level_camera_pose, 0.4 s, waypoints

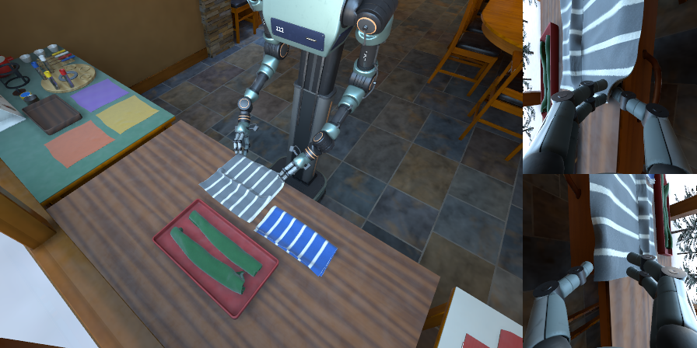R -96 931 870, -6 57 -82, -40 -76 -50, 48, tips 0 -33 145, 12 32 147, -12 32 147. L 96 919 704, -69 66 -30, 43 71 55, 5, tips 0 11 145, 12 -11 146, -12 -10 146. Base. Camera 1724, 0 78 62, 100 0 0
R476733468494557418460424450048t500500500i500500500m500500500 L524730426431566470543571555005t500500500i500500500m500500500 B500500500

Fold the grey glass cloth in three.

R475735467494557418460424450050t500499500i500501500 L524730426431566470543571555000t500481490i500516494m500515493
